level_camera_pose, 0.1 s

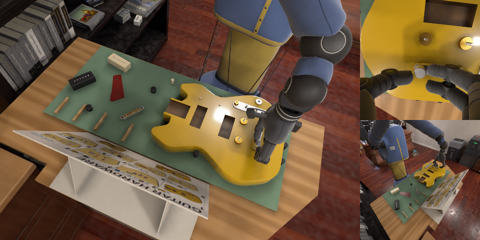R 287 636 315, 0 100 0, 32 0 95, 21, tips 0 -23 159, 15 21 160, -15 21 160. Base. Camera 716, 6 85 52, 100 -8 0
R572659329500600500532500595021t500500500i500500500m500500500 B500500500

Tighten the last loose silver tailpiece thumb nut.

R572659329501600500495500600021m500499499
